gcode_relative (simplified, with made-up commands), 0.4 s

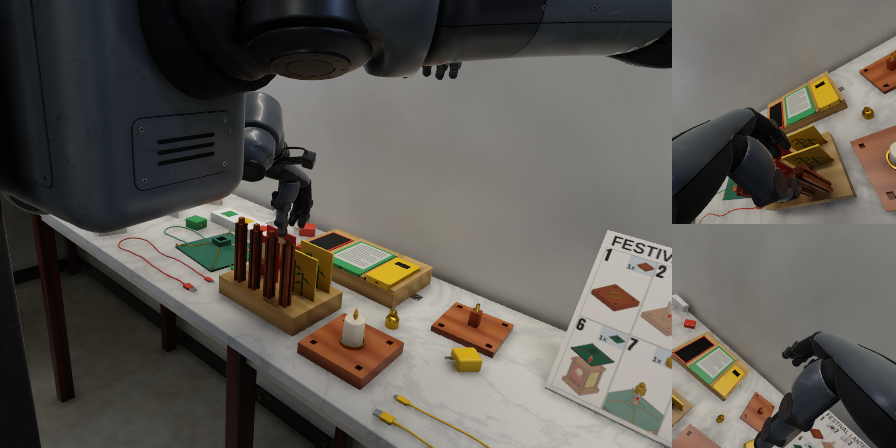R 553 -119 501, 0 0 -100, 100 0 0, 96, tips 17 -13 122, 29 106 124, 6 107 125, -18 107 121. L 450 44 212, 0 0 -100, -98 -18 0, 40, tips 17 -18 123, 26 -75 124, 6 -75 125, -13 -40 67. Base. Camera -208 -432 537, 81 47 -36, 53 -84 10

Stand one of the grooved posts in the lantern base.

T2 G91 G1 X-2.6 Y1.1 Z-20.4 A0.0 B0.0 C0.5 S33.1
T2 M100 (thumb) 0.1 -2.2 0.0
T2 M100 (index) -0.2 2.6 0.0
T2 M100 (middle) 0.0 4.9 0.0
